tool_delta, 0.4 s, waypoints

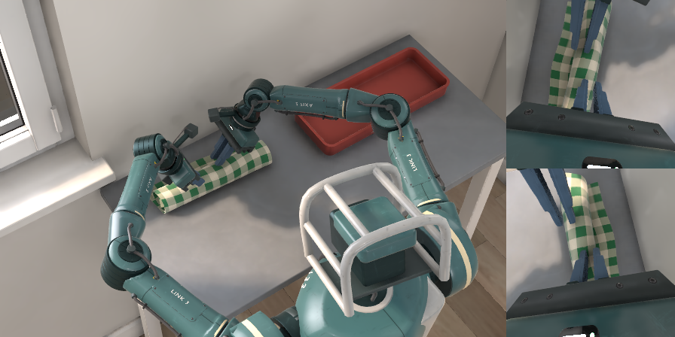R -73 1620 1230, -47 86 -21, -53 -9 84, 11. L -122 1614 1164, 42 87 26, 53 0 -85, 12. Base. Camera 1686, 1 80 59, 100 -1 0

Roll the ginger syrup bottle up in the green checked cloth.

R504531496493500496540 L493474512505500503500 B500500500
